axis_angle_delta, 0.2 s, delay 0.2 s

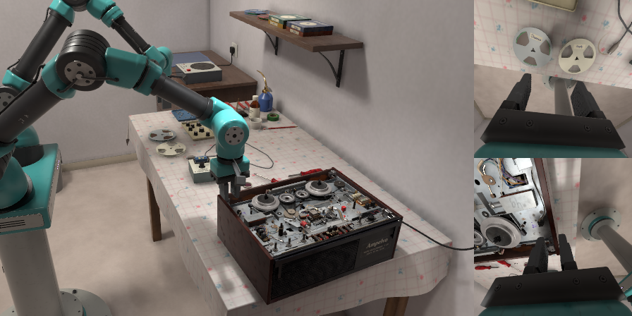R 663 -478 197, 0 0 -100, -98 -17 0, 22. L 589 293 187, 0 0 -100, 12 -99 0, 70. Camera 390 -1438 825, 26 85 -46, 96 -28 2

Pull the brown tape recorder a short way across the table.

right position: -0.2 0.7 -1.8; rotation: 0.00 0.01 -1.00 0.6; gripper: 1.9
